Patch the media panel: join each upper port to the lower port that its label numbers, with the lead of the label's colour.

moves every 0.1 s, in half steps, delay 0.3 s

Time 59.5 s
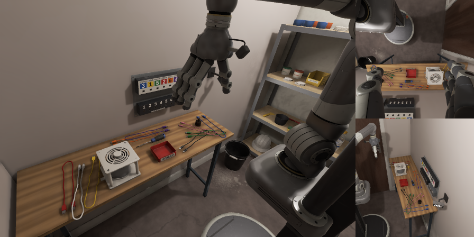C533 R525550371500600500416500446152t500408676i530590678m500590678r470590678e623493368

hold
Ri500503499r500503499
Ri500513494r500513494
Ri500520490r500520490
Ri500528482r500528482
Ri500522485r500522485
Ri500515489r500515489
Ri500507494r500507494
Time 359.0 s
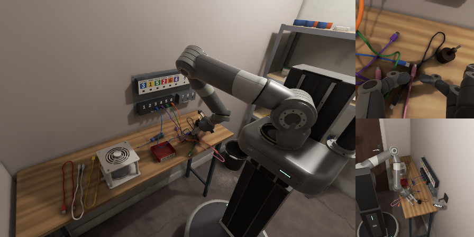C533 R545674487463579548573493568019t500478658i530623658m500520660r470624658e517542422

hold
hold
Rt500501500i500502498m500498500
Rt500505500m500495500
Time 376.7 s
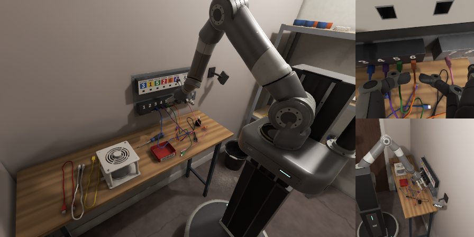C533 R505635509468580550588505548017t500479658i530625657m500520660r470625656e542497419

R499518502
R500504500
R500504500
hold
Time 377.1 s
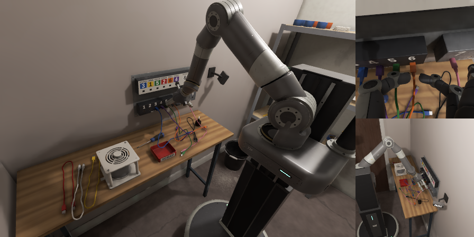C533 R504640511467580550587505548017t500479657i530625657m500520660r470625656e541502424

Rt500502500m500498500
Rt500504500m500495500
hold
Rt500504500m500495500
Rt500504500
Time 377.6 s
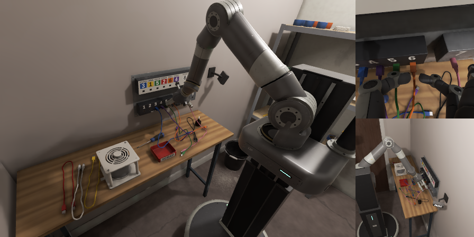C533 R504640511467580550587506548016t500479658i530625657m500519660r470625656e541502424

Rt500501499m500498499r500499501
Rt500506497i500495504m500490495r500495505
Rt500511493i500493506m500482489r500493506
Rt500513493i500493506m500481488r500493506
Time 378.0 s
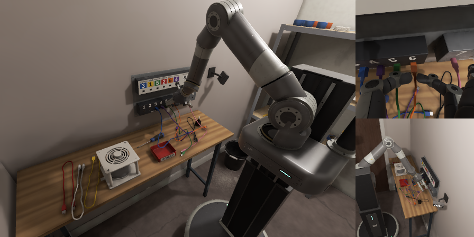C533 R504640511467580550587506548007t500483658i530625657m500513660r470625656e541502424

Rt500511494i500492506m500484491r500492506
Rt500510495i500492506m500485492r500492506
Ri500492506m500487493r500492506
Rt500509496i500492505m500489494r500492505
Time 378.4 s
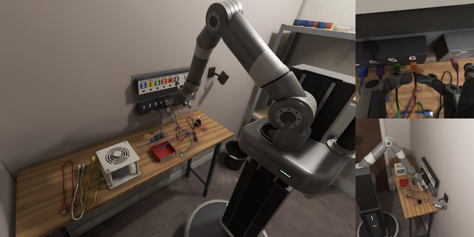C533 R504640511467580550587506549005t500483657i530618662m500512659r470619662e541502424

Rt500507496i500492505m500491495r500492505
Rt500506497i500492505m500492496r500492505
Rt500505498i500504498m500493497r500504498
Ri500517487r500517487
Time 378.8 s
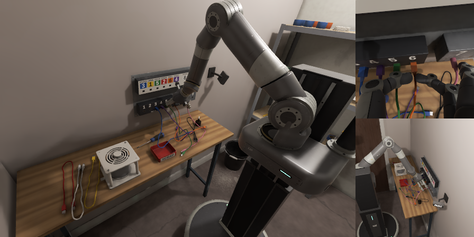C533 R504640511467580550587506548005t500483658i530609668m500511659r470610668e540502424

Ri500517486
Ri500514488r500512489
Ri500507493r500506495
Ri500502498
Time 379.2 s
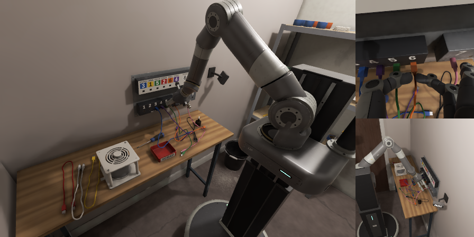C533 R504640511467580550587505548005t500483658i530618663m500511660r470618663e540502423

hold
Ri500499501
hold
hold
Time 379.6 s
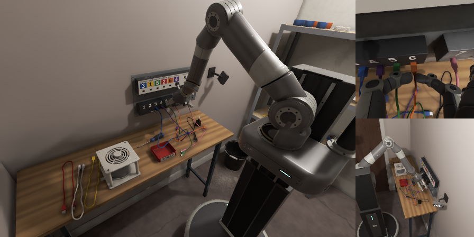C533 R504640511467580550587505549005t500483658i530627654m500511660r470627655e540502424

R498504506497502501500
R495504509496502505500
R493504514
R489504517499500502500
R487504517
R487506519
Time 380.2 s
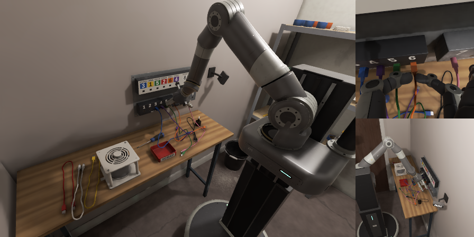C533 R504640511466580549587508548005t500483658i530626655m500511660r470626655e542502426

R485508524
R481508527
R481508527
R482508525
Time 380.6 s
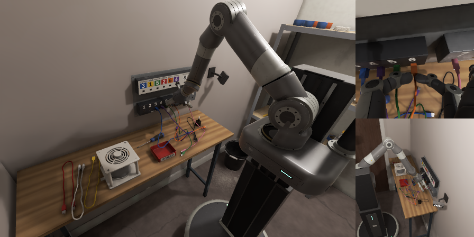C533 R503640511464580548587509549005t500483658i530626655m500512659r470626655e544502428

R489504517
R495500509
R497500508
hold
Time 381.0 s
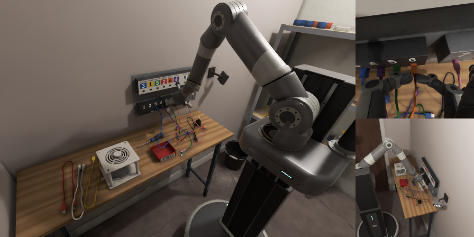C533 R503640511464580548586510550005t500483657i530626655m500512659r470626655e545502429

hold
R499500504t500501499i500499501m500502500r500498501
R499498502t500494500m500511501
Rt500493500m500512501
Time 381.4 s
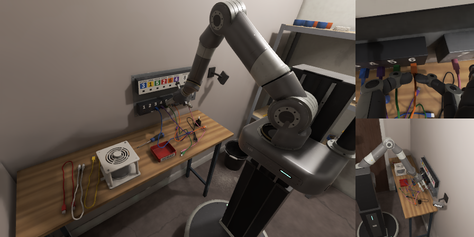C533 R503640511464580548587509549005t500483658i530626655m500511659r470626655e544502427

R500498500t500493500
R501486496t500495500m500502500
R505474491t500496500
R513466481t500501500m500498500r500505495
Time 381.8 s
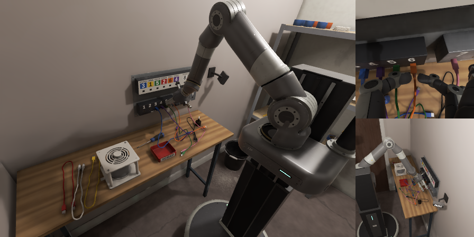C533 R504640512465580549587509548015t500480658i530625656m500519660r470621661e544502427

R522464470r500504497
R526462463r500503497e519460465
R530464460r500505496e518462462
R526470463e518466468
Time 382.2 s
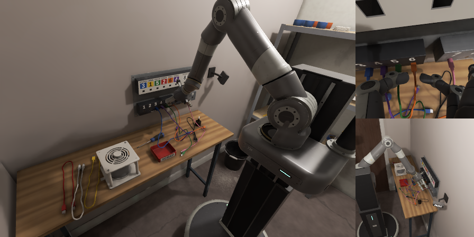C533 R505635509465580549587509548022t500475658i530625656m500521660r470619662e546497424

R523478472e517474477
R512490485r500501499e511486487
R504496495e505494498
R500500500e502498501
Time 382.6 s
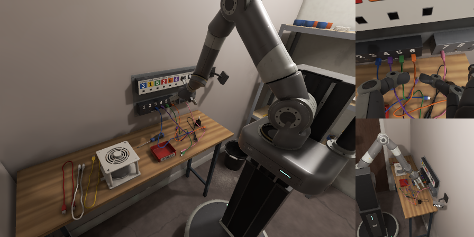C533 R511627501465580549587509548020t500477658i530625656m500520660r470624658e550489416

Re499500502
hold
hold
R511504493501488492500t500503500m500497500
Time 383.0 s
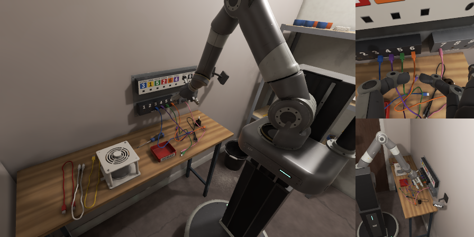C533 R513626499465580549587509548020t500477658i530625656m500520660r470624657e552487414

R522510487504474482500t500504498i500498502m500494497r500498502
R530514481506462477500t500503500i500500501m500498500r500500499
R534516476509452471500t500504498i500497503m500493497r500498502
R535516479509448469500t500500501i500500499m500501502r500501499e501500498
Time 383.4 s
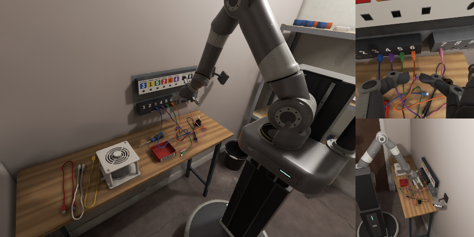C533 R513626498466581548586506551019t500478658i530625656m500520660r470625657e552487415

R533516480509448469500m500502501e494502498
R530518483511448470500i500505496e494504500
R526518488510446472500i500505496e491508501
R522516491510446472500
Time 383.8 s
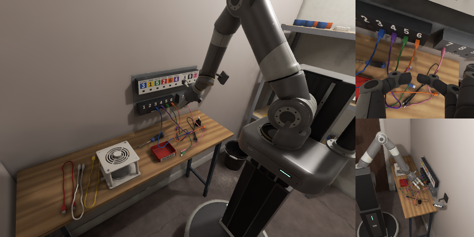C533 R521630494467585542562486577010t500481657i530622660m500514658r470624658e553486415

R521514495510446474500i500502498
R517514495509446476500
R517514495508446477500
R517512495508444477500
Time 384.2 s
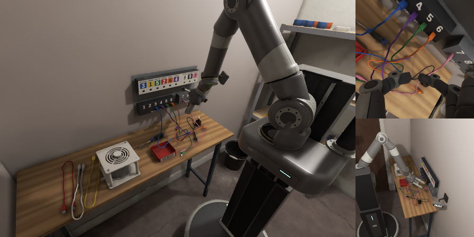C533 R527633491471589536521469593014t500480658i530624658m500518660r470624657e551488415

R516512497506444477500
R514510497506444479500
R514510497508444479500
R514512497508444479500
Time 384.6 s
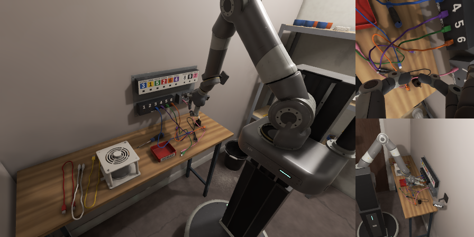C533 R531636490473591530474463589014t500480658i530624657m500518660r470624657e549490416

R511510498509442480500
R511510498509442482500
R514510497508442484500
R512510496507442486500
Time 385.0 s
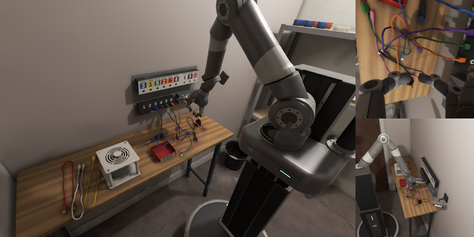C533 R534639489476594524433466566014t500480658i530625657m500518660r470624657e546492417

R511508498505442487500
R511508498503440486500
R509510499503440486500
R509508499503442486500
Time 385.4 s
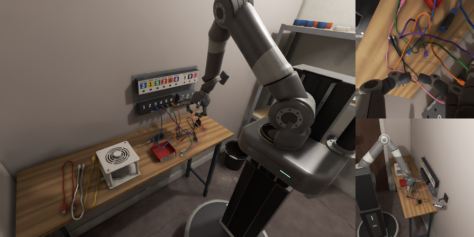C533 R536641488478596520407474526014t500480658i530625657m500518660r470624657e545494418

R511508498503442486500
R511508498504440489500
R510508497506440489500
R508508501506440489500
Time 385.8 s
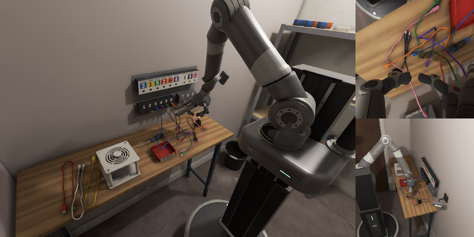C533 R539643488481597512403484481014t500480658i530625657m500518660r470624657e543497420

R508508501505440491500
R508508503505440493500
R508508503504440495500
R506508502503440497500e514502520
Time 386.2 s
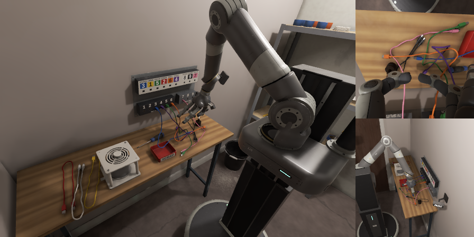C533 R541645487485599508422493438014t500480658i530625657m500518660r470624657e542499422

R505506504501440496500e516504521
R504506506500440496500
R504508508499440497500
R502508507499438497500
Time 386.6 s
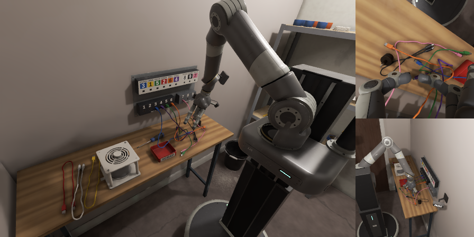C533 R543647488486599505459498409014t500480658i530625657m500518660r470624657e544500425

R504506508500438496500
R504506506500440496500
R502508505501440496500
R504510508501440496500
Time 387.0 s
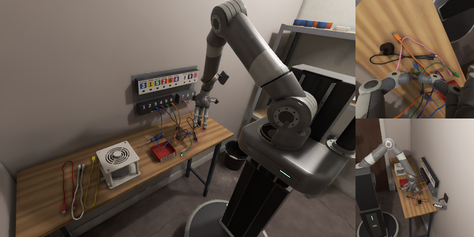C533 R543649489488599498506498400014t500480658i530625657m500518660r470624657e546503429

R504514506501444496500
R501538503501458496500e499524521
R500562500501474498500
R500566500502488501500
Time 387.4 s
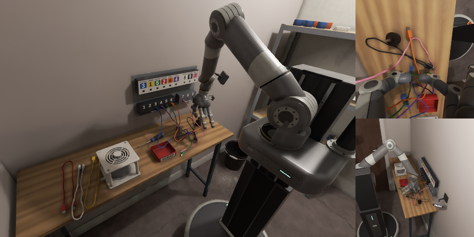C533 R544650491494600494551498414014t500480658i530625657m500518660r470624657e545506432

R499554497
R499528497
R500508500
hold
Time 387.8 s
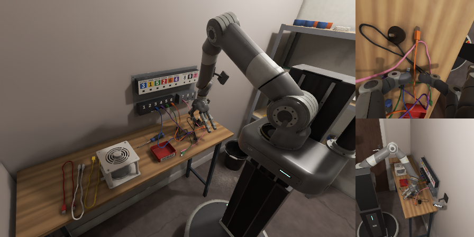C533 R545662491497600493569497428014t500480658i530625657m500518660r470624657e545513437

hold
R501518498
R502536494
R501540496
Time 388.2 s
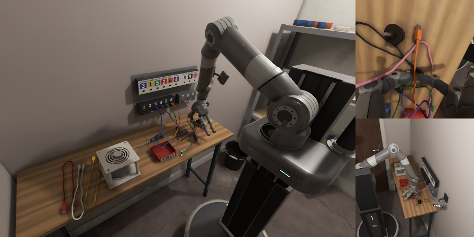C533 R545666491496600493569498428014t500480658i530625657m500518660r470624657e544516439

R499534497
R499528497500500500500
R501524498
R500514500
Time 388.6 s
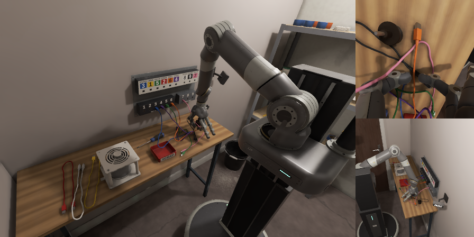C533 R545672490496600493569498428014t500480658i530625657m500518660r470624657e544520441

hold
hold
Rt500504500m500496500
Rt500505500m500495500
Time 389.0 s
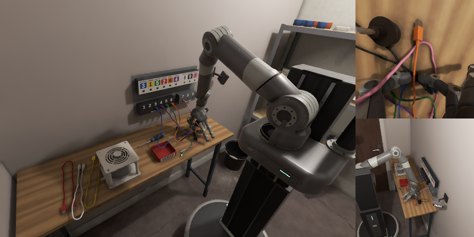C533 R545677490496600493569497428014t500480658i530625657m500518660r470625657e543524443

Rt500505500m500495500
Rt500504500m500495500
Rt500504500m500495500
Rt500504500m500495500
Rt500504500m500495500
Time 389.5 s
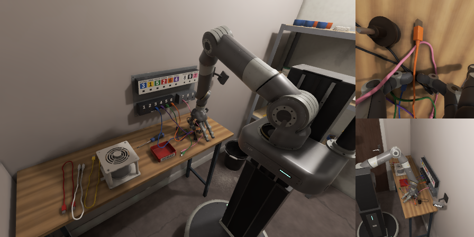C533 R545677490496600493569498428007t500484658i530625657m500514660r470625657e543524443

Rt500505499m500494499
Rt500504497i500499501m500492496r500499501
Rt500513491i500494505m500480486r500494505
Rt500520486i500493506m500470477r500493506
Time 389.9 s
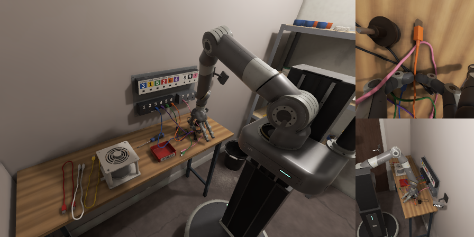C533 R545677490496600493569498428001t500486659i530625657m500511661r470625657e543524443

Rt500521485i500493506m500469475r500492506
Rt500519487i500492506m500471478r500492506
Ri500492506r500492506
Ri500492506r500492505
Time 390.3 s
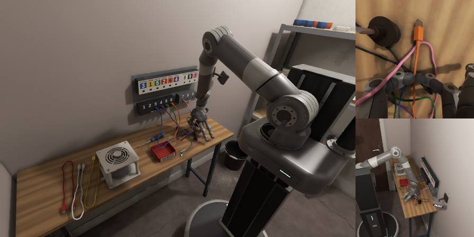C533 R545677490496600493569498428000t500489657i530620661m500507659r470620661e543524443

Ri500492505r500492505
Ri500492505r500492505
R500496500r500492505
R502480501i500494503r500492505
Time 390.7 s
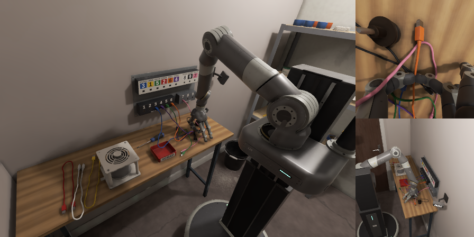C533 R545677490496600493569498428000t500490657i530612668m500507659r470611668e543524443

R504462500503500497500r500493504
R517460495512500490500i500496502
R532468488520500482500i500496502r500498501
R553488483519502484500i500496502r500499500
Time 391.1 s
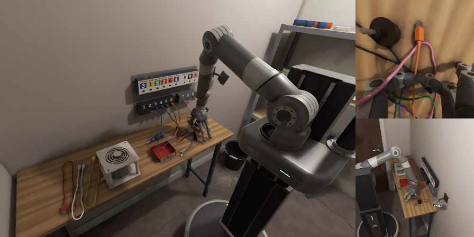C533 R545675490496600493569498428000t500490657i530603672m500507659r470601673e543522442

R569508481512504490500e514486503
R572530484498506499500i500497501r500499500
R562542487488508508500r500498501
R544538491482508515500i500498501
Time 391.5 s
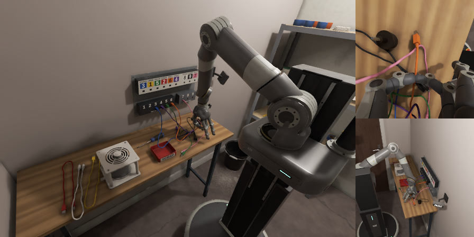C533 R552669488506600505569499427000t500490657i530598675m500507659r470597676e539516434

R527524495482504519500i500499500
R514510497489502513500
hold
hold
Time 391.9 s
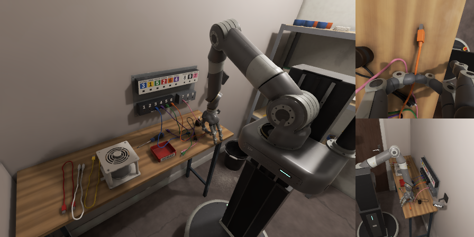C533 R565676485502600499565498424000t500490657i530595676m500507659r470595676e552518446

hold
hold
Rt500513490i500506497m500477483r500505497
Rt500501496i500516491m500494494r500516491
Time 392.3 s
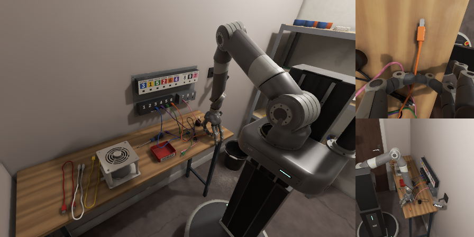C533 R567678484496600494564498423000t500490657i530594676m500507659r470595677e557519450

Rt500490501i500523487m500510500r500522486
Rt500488502i500519488m500514502r500517489
Rt500488502i500514490m500514502r500515489
Rt500493501i500510492m500508501
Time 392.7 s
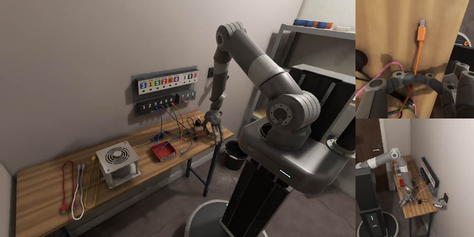C533 R567678485496600494564498423000t500489657i530600673m500507659r470600674e557519450

Rt500498500m500502500r500507494
Rr500504497
hold
Rm500499500
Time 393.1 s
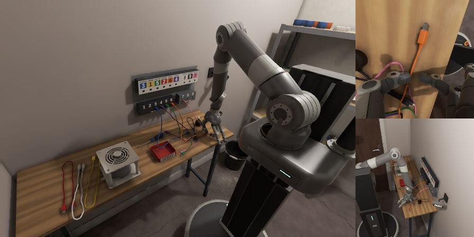C533 R567678485496600494564498423020t500477658i530621660m500521660r470621660e557519450

R500482500
R500460500
R500450500
R501452498
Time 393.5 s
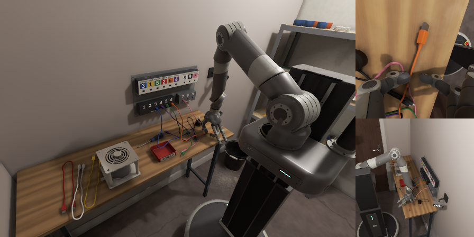C533 R567678485496600494564498423020t500477658i530625657m500521660r470625657e557519450

R500468500
hold
hold
hold
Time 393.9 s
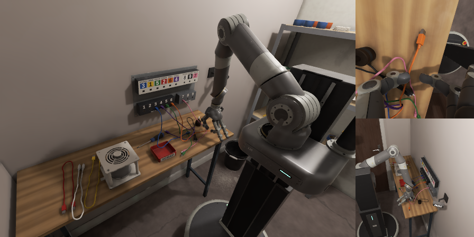C533 R567668485496600494564498423020t500477658i530625657m500520660r470625657e557511445

hold
Re489504496
Re468512488
Re453520483
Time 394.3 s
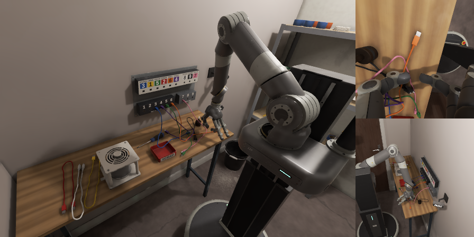C533 R567667485496600494564498423020t500477658i530625657m500520660r470625657e556510444

R500500500e447524481
Re446528478
Re447530476
Re447534476
